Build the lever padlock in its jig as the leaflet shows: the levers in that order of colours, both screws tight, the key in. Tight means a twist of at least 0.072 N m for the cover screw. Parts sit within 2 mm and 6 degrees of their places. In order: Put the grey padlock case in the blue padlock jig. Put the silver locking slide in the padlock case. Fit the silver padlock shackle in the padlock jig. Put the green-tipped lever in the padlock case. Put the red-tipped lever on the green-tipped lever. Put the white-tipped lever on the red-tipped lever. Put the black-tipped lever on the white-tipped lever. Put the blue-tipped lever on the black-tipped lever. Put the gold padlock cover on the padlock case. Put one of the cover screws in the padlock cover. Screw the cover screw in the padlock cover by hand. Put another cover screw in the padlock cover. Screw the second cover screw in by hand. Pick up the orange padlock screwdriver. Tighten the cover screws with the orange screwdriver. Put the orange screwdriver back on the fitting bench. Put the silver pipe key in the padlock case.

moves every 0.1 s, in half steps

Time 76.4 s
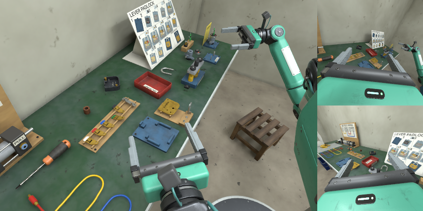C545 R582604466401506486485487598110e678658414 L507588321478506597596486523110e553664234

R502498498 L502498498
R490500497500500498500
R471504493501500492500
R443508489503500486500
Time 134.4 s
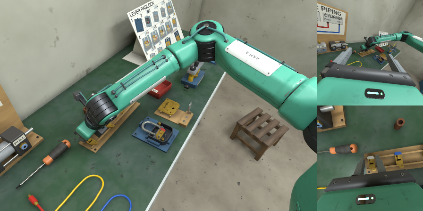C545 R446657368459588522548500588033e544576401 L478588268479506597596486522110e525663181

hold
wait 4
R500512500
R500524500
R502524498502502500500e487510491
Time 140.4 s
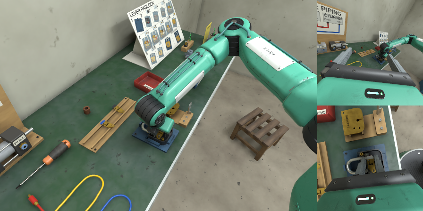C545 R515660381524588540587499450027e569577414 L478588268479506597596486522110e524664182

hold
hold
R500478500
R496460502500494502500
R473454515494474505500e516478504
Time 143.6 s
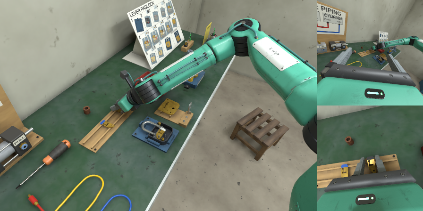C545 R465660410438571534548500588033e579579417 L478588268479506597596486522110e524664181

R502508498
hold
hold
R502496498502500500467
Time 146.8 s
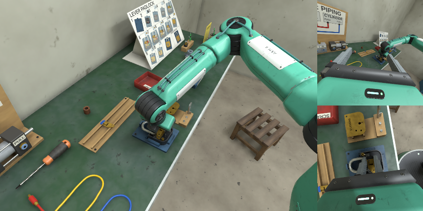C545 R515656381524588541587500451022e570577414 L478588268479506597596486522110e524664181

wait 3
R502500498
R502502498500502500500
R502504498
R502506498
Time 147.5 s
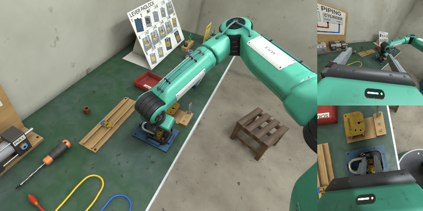C545 R515657381524588541587500450022e570577414 L478588268479506597596486522110e524664181

R502506498
R502506498
R502506498
R502508498
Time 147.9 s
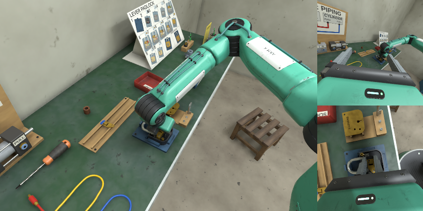C545 R515659381524588541587499450022e570578414 L478588268479506597596486522110e524664181

hold
R500500498
hold
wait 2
R502498500500500500510
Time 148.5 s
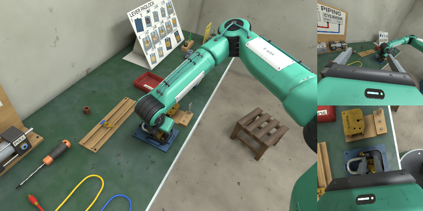C545 R515659381524588541587499450022e570578414 L478588268479506597596486522110e524664181

R502498500500500500505
R502498498
hold
hold
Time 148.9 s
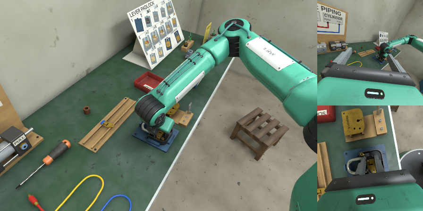C545 R515659381524588541587499450027e570578414 L478588268479506597596486522110e524664181

hold
hold
R500478498
R494460501498496502500
R468454503492476503500e500478498
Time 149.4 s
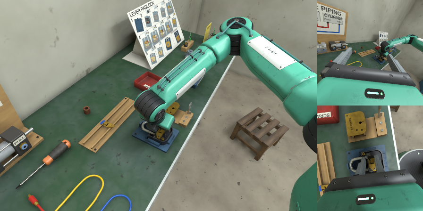C545 R514654382522589540588499453027e571577415 L478588268479506597596486522110e524664181

R440462508486452501503
R419474510484436501500
R413484512484430501500
R411490512488426503500
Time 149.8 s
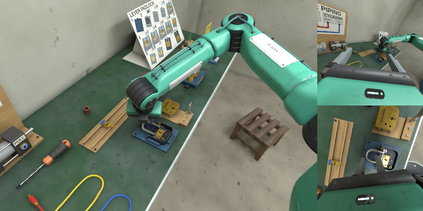C545 R497650384504593536600497497030e570574414 L478588268479506597596486522110e524664181

R411494512492426505503e483492494
R409498510495426507500
R409498510499426508500
R409502512505424510500
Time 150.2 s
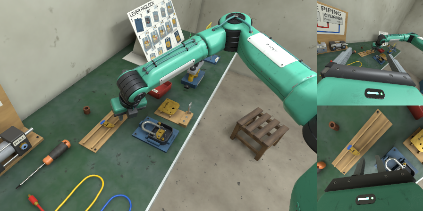C545 R477649386482594529587502549033e567573413 L478588268479506597596486522110e524664181

R411506512509426511500
R415510510511430511500e479504492
R419514510513434511500e475508490
R444522505511454509500e479512492
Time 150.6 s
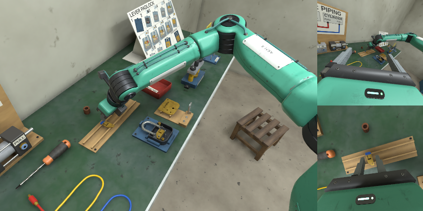C545 R460652389463590523555501584033e563574411 L478588268478506597596486522110e524664181

R470530503507474507500e483514494
R488526501
R498516498
R502506498500500500500
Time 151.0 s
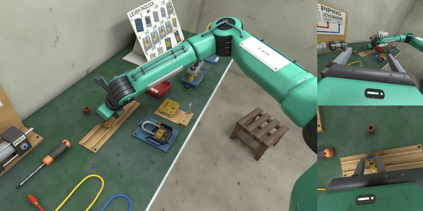C545 R457657389459588522548501588033e561576411 L478588268479506597596486522110e524664181

hold
hold
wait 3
R502510498
R502522496502500500500
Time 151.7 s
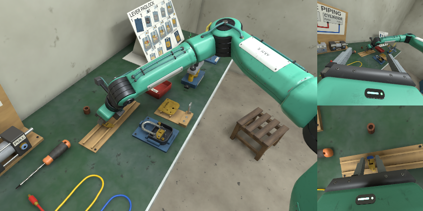C545 R457659389459588522548500588033e561577411 L478588268479506597596486522110e524664181

R502522496
R500514498
R502504500
hold
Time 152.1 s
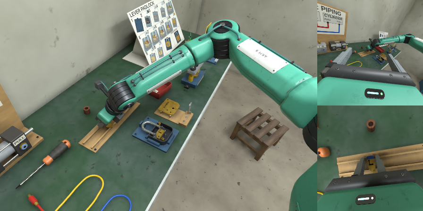C545 R457662389459588523548500588033e560578410 L478588268479506597596486522110e524664181

hold
R502498498500500502467
hold
hold
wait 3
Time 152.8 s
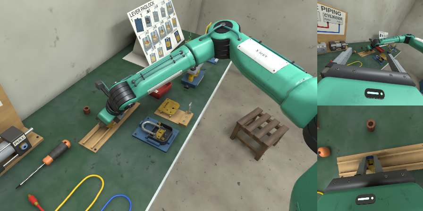C545 R457662389458588523548500588022e560578410 L478588268479506597596486522110e524664181

R502478498
R506458497500504498500
R528444495494520497500
R553444491489540493500
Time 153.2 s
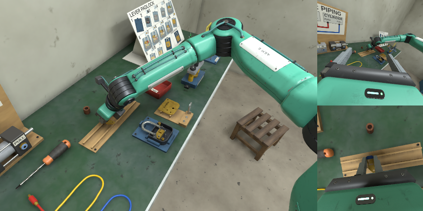C545 R459655389461589524553501585022e562576411 L478588268479506597596486522110e524664181

R577458487487558491500e519478506
R589476486489570489500
R593488485491574489500
R593492485493574491500
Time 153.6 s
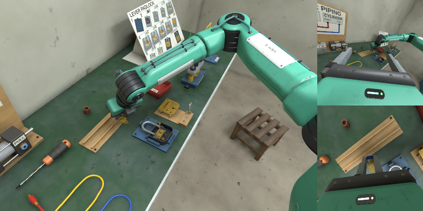C545 R476649386479593530585502552022e567573413 L478588268479506597596486522110e524664182

R595496485499574492500
R597498485503576494500
R597502485508576495500e508500503
R595506485512574495500e500500500
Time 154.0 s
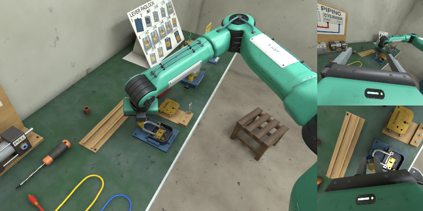C545 R496649384501593536600499501022e570574414 L478588268479506597596486522110e524664182

R591508486516572497500
R585510486518566496500
R567518488514550499500
R541522492510532499500
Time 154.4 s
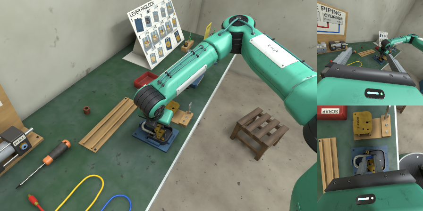C545 R513652382520589541590499457022e571575415 L478588268479506597596486522110e525663181

R520520496
R508512497
R502506498500502500500
hold
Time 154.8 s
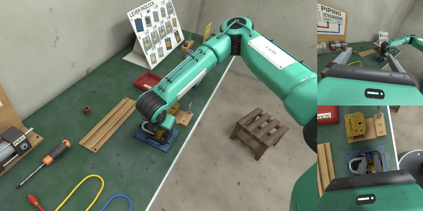C545 R515656381523588541587500451022e571577415 L478588268479506597596486522110e525663181

R502498498500500500500
hold
hold
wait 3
R500500498
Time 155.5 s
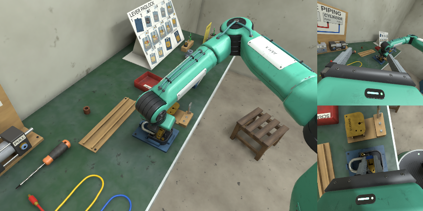C545 R515656381523588541587500451022e571577415 L478588268479506597596486522110e525663181

R500502498500502500500
R500506498
R500506498
R502506498
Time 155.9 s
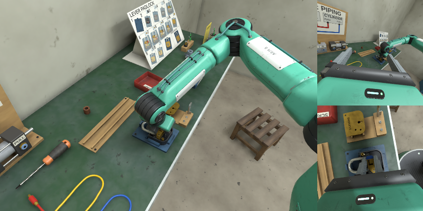C545 R515657381524588541587500450022e570578414 L478588268479506597596486522110e525663181

R502506498
R502506498
hold
hold
hold
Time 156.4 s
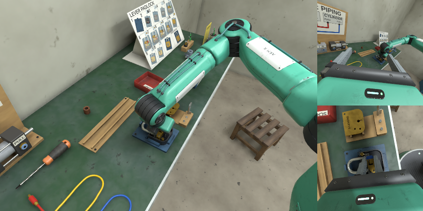C545 R515659381524588541587500450022e570578414 L478588268479506597596486522110e525663181

R502498498500500500510
R502498498500500500505
hold
hold
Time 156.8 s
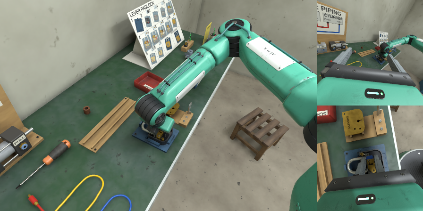C545 R515659381524588541587500450027e570578414 L478588268479506597596486522110e525663181

hold
hold
R502476500
R502456504498494500500
R506450524488470499503e549476513
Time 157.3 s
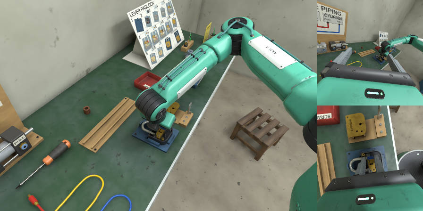C545 R515653382522589540589499454027e572577415 L478588268479506597596486522110e525663181

R510456543480444498527
R515464557478428498500
R515470559480424498528
R513474557484424499500
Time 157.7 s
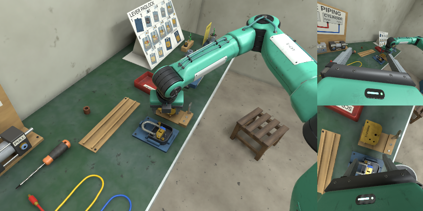C545 R517646394505594533600494503079e592575419 L478587268479506597596486522110e525664181

R511474557486422501520
R513476557490420503500
R515478559495420507500
R515486557499420508500
